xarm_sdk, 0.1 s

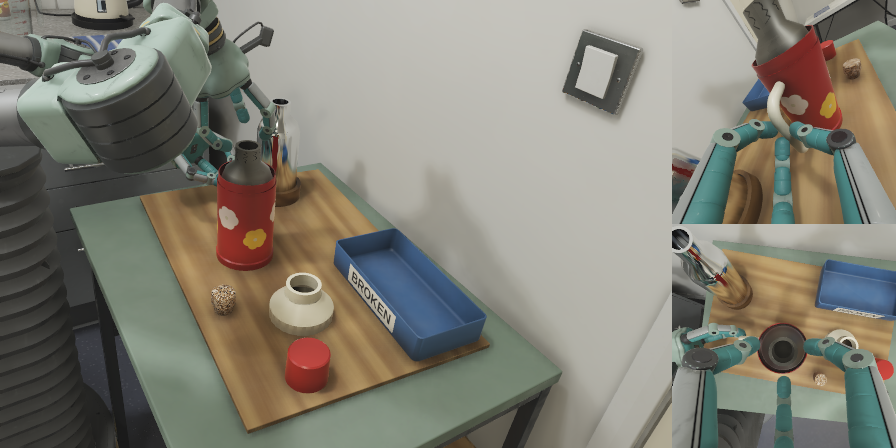R 475 -277 249, 42 2 -91, -41 -89 -20, 56, tips 0 -39 146, 29 17 146, -30 17 146. L 498 -174 107, 30 -91 -27, -95 -31 0, 12, tips 0 16 146, 14 -8 145, -8 -7 145. Base. Camera 83 -1006 622, 53 65 -54, 81 -57 11
right.set_servo_cartesian([475.1, -277.1, 248.9, -167.4, -21.3, -29.4])
right.set_gripper_position(333)
right.move_thumb(0.0, -38.9, 146.4)
right.move_index(29.3, 17.1, 146.4)
right.move_middle(-30.2, 17.4, 146.3)
left.set_servo_cartesian([497.6, -174.0, 107.4, -179.4, -74.0, -72.6])
left.set_gripper_position(72)
left.move_thumb(0.0, 15.5, 146.2)
left.move_index(14.4, -7.9, 144.6)
left.move_middle(-7.6, -6.8, 144.6)
base.move(0.0, 0.0, 0.0)

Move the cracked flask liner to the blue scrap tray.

right.set_servo_cartesian([474.8, -277.2, 218.2, -166.8, -21.3, -30.1])
right.set_gripper_position(285)
right.move_thumb(0.0, -33.9, 146.4)
right.move_index(25.3, 15.1, 146.4)
right.move_middle(-26.2, 15.4, 146.3)
left.set_servo_cartesian([497.6, -174.3, 107.6, -179.5, -74.0, -72.5])
left.set_gripper_position(0)
left.move_thumb(0.0, 0.6, 139.1)
left.move_index(14.2, -0.6, 142.6)
left.move_middle(-8.6, 3.3, 142.4)
base.move(0.0, -0.1, 0.0)
